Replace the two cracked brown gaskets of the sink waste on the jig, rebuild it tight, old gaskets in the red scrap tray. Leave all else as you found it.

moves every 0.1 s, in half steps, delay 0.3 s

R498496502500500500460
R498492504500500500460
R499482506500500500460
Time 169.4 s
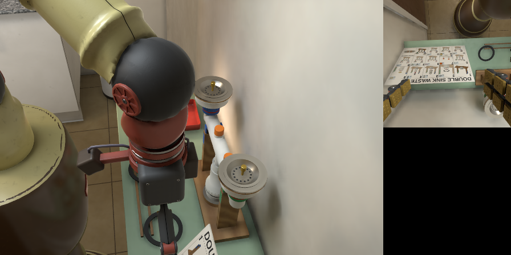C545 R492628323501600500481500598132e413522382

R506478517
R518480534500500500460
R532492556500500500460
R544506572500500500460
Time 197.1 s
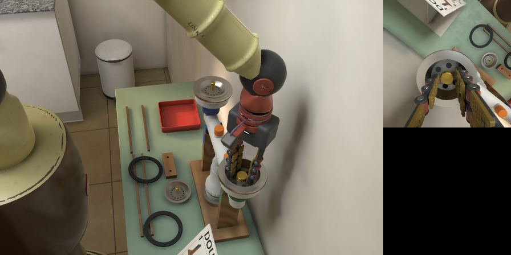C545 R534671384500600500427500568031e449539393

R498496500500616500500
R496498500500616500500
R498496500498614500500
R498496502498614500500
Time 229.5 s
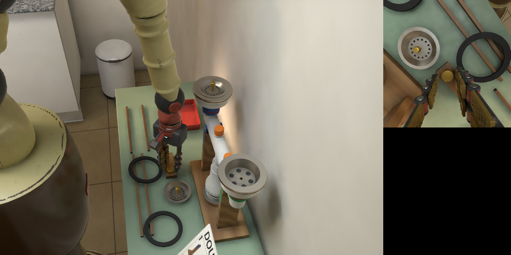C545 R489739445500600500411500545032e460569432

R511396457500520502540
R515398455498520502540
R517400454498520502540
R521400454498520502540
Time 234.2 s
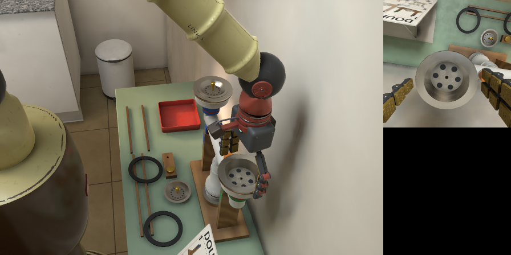C545 R533672384500600500461500592125e449540393

hold
hold
hold
R498498500500500500493
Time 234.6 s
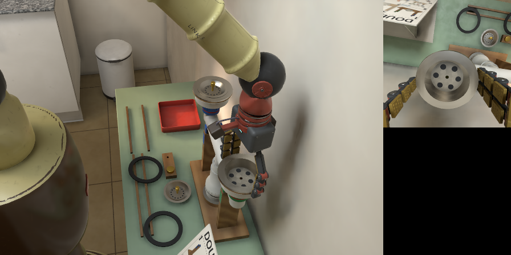C545 R533672384500600500461500592111e449540393

R498498500500500500504
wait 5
R498488500
R498474500
R498448500
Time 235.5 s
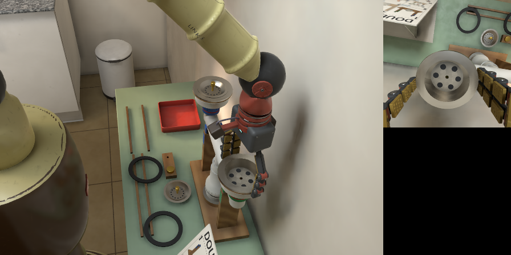C545 R533672384500600500461500592111e449540393

R494428503
R484420514500502500500
R475428527
R462456548
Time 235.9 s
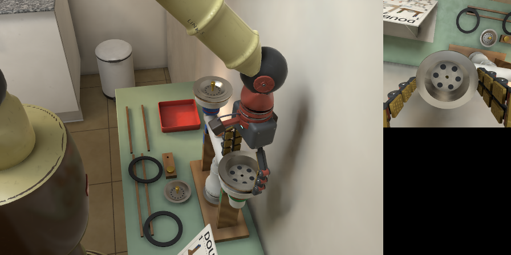C545 R534668384500600500461500592111e447538393

R450484565500502502500
R439516575
R436530579500502500500
R432544579
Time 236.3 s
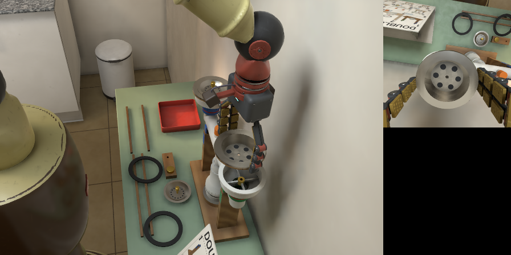C545 R529654389501600500462500592111e438531396

R433546577502502500500
R433550573
R435554571502502500500
R435556571502502500500
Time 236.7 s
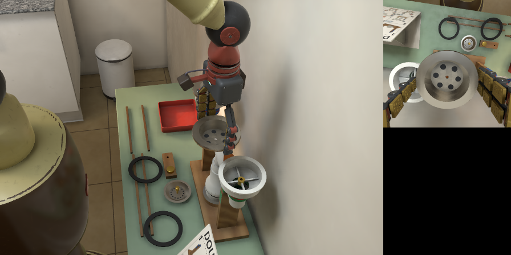C545 R517660405501600499463501593111e431529401

R437558571
R440560569502502500500
R442562570
R442562570504502500500
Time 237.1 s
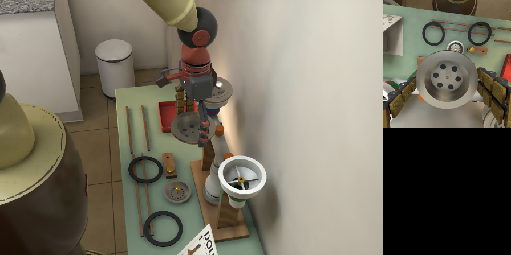C545 R504672421501600499465501594111e428530407

R444562568504502500500
R446564568
R446566568502502500500
R447566570502502500500
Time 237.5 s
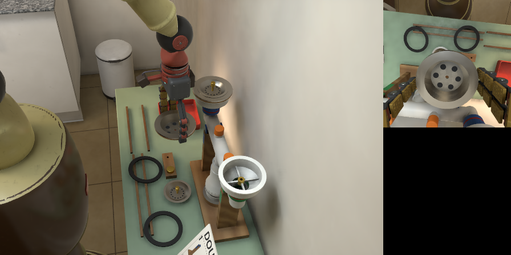C545 R492685436500600499466501594111e430534414

R447566570
R449566571502502500500
R449566571
R449564571504502500500
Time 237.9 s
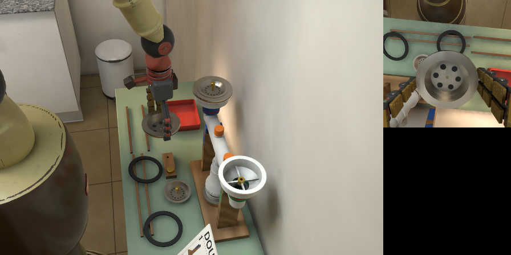C545 R482697449500600499467501595111e434540425

R449566571504502500500
R452568569
R452572567502502500500
R457578559
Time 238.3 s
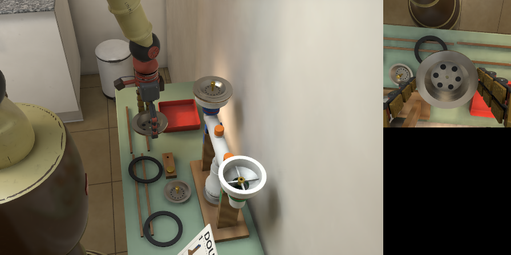C545 R470714466500600498469502595111e436549439

R462582550
R474578531
R488566515
R496548502
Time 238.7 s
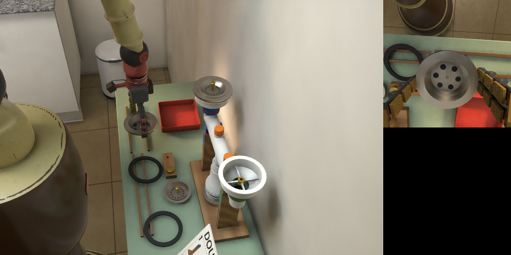C545 R461729480500600498470502596111e437561454

R500528498504500498513
R500510498
hold
R498498498500500500500
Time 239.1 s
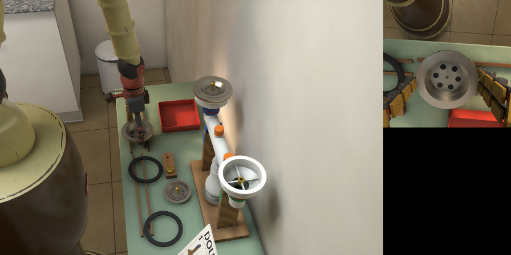C545 R457744484500600499470501595111e439573462

hold
hold
hold
hold
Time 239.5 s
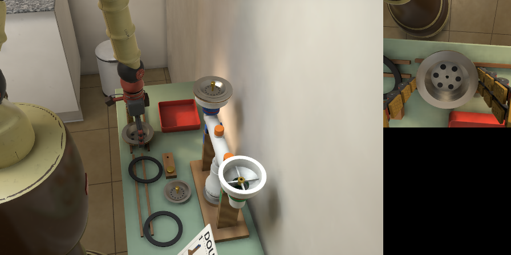C545 R457745484500600500470500596115e440575463

hold
hold
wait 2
R500496496
hold
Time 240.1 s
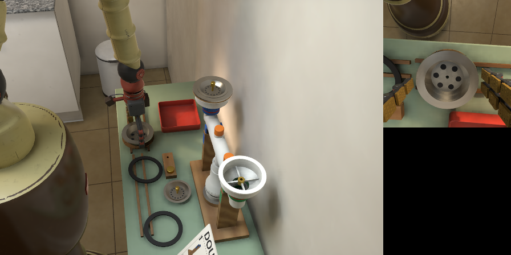C545 R457745484500600500470500596124e440575463

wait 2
R498486498
R498474496500500500460
R501460488500500500460
R505454472500498500460
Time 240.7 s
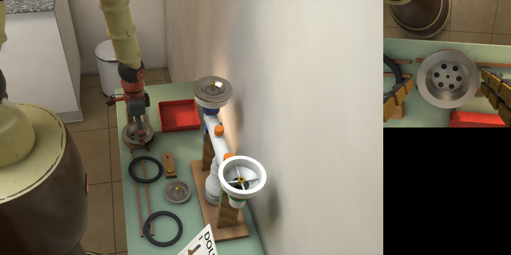C545 R458745484500600500470500596124e440575462

R516458448500496500500
R525466420500494500500
R531476403500492500500
R534484397498492500500
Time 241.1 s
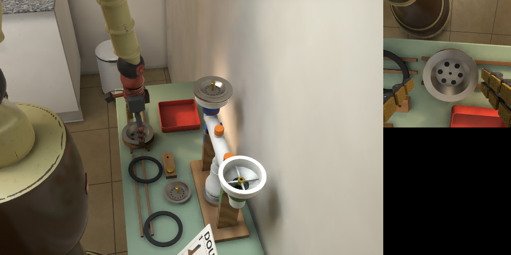C545 R458739482500600500470500595124e439569459

R533488393498492500500
R533488393498492500460
R533488393498490500460
R535490393498490500460
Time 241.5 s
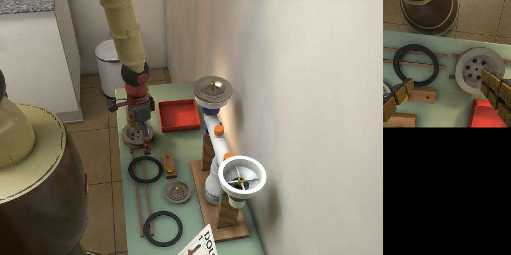C545 R464734467500600501465499594123e444563446

R533492393498492500460
R535490393498492500460
R535490393498492500460
R535492393498490498460
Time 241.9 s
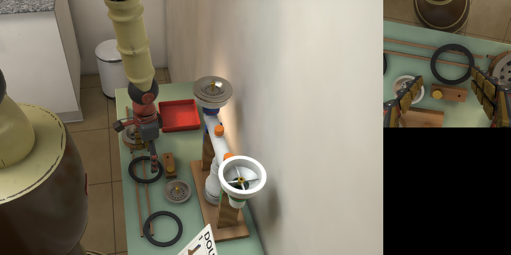C545 R471732445500600501459499591094e451561431

R535494393498490498468
R535494393498490500500
R535494393498492500500
R535494393498492500500
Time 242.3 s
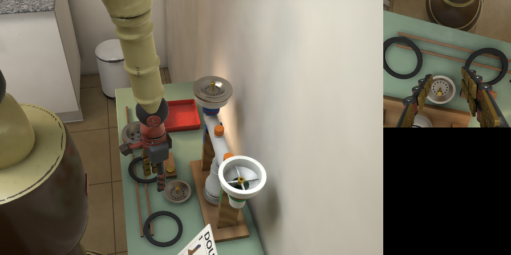C545 R480731421500600501453499588053e456559414

R534500395498492500500
R531506403498492500500
R525518424498494500500
R516528450498496500500
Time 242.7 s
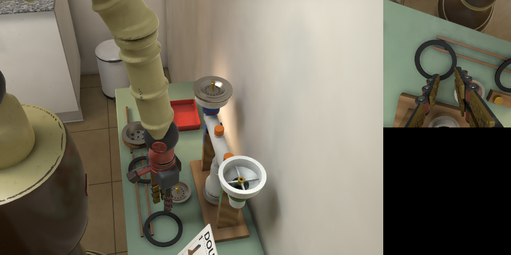C545 R487730399500600501448499585030e459559398

R509532475
R503526492
R498512502
R498502502
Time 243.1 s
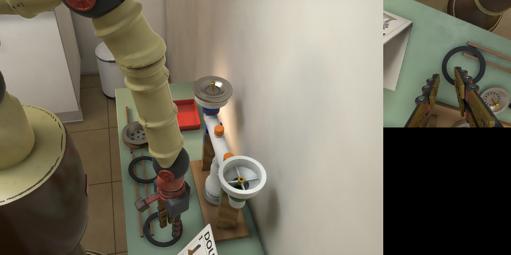C545 R493733383499600501444499583030e463564387

R498496500498500498500
hold
hold
R498498502
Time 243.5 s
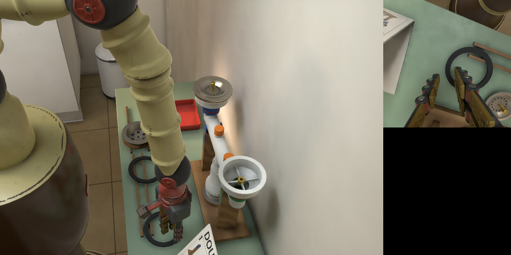C545 R493737382499600501444499583030e465567386

hold
R498502502
R498508500502500502500
R498516502504500504500
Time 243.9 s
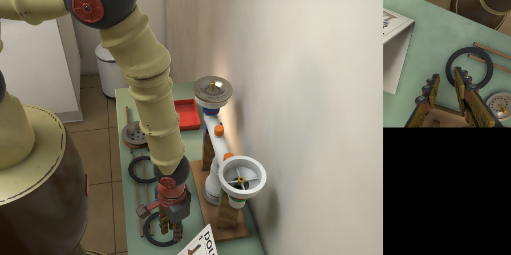C545 R493737382500600500444500583030e465567386

R497526506507500509500
R497534508507500511500
R498538504
R498534502
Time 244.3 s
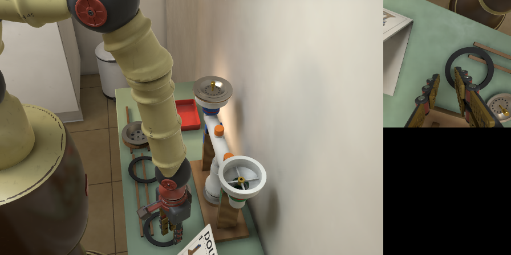C545 R493739382499600501444498583030e466569386

R496522500
R496510500
R496504502500500500470
hold
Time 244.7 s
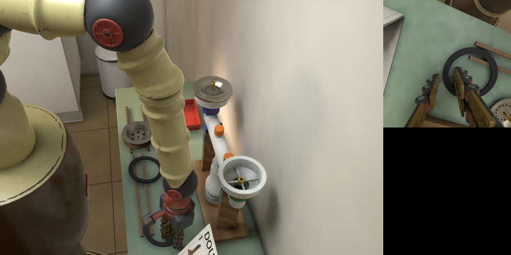C545 R493747383493600504444493583030e471577385

hold
hold
hold
R494504503
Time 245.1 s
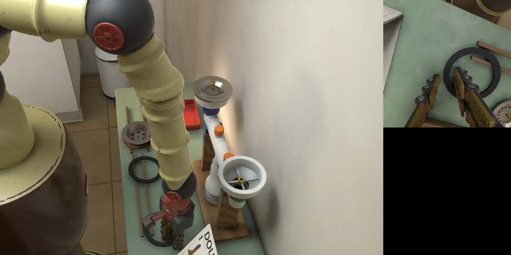C545 R493748383494600504444494583030e472578385

hold
hold
hold
hold
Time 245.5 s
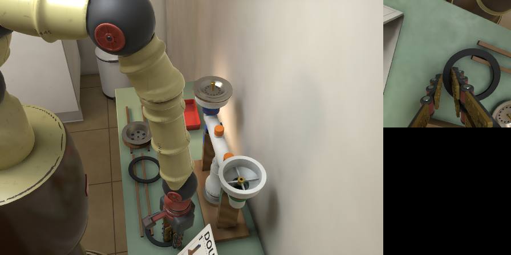C545 R494748383494600503444494583017e472578385

hold
hold
R494492503
R494476503
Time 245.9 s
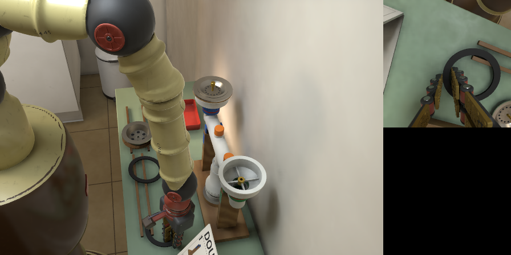C545 R494748383494600504444494583017e472578384

R498448502
R500422502
R502400500500502500500
R504388500500504500500
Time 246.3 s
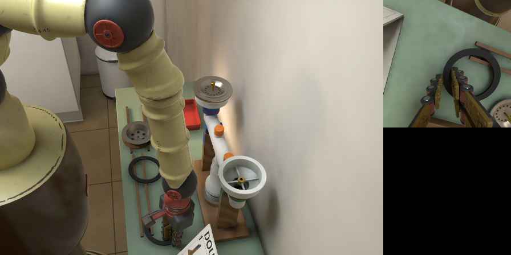C545 R493746383494600504444493583017e471576385

R508384501500506500500
R512384503498508500500
R512384503498508500500
R510382503498510500500
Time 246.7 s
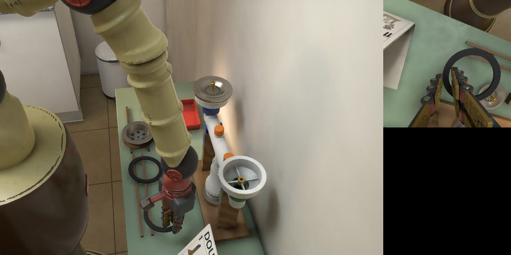C545 R494725383495600504446494584017e461561386

R510382503498510500500
R510382503498508500500
R514384502500508500500
R518384500500510500500
